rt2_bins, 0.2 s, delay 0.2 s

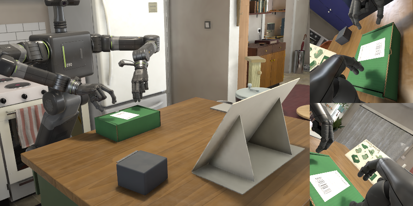R 441 -181 137, 53 21 -82, 76 31 57, 55, tips 15 12 124, 24 81 126, 6 82 126, -10 40 66, -21 39 59. L 459 24 119, 14 -6 -99, -42 90 -11, 73, tips 15 -3 125, 24 -91 126, 7 -91 125, -10 -41 66, -21 -39 59. Base. Camera 1352 -1160 521, -54 79 -28, 83 55 -4

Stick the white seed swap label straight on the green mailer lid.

0 128 128 128 128 128 128 108 128 128 128 128 128 128 128 128 128 128 128 128 128 128 128 137 133 128 124 133 157 60 128 128 128 128 128 128 128 128 128 128 128 128 128 128 128 128 128 128
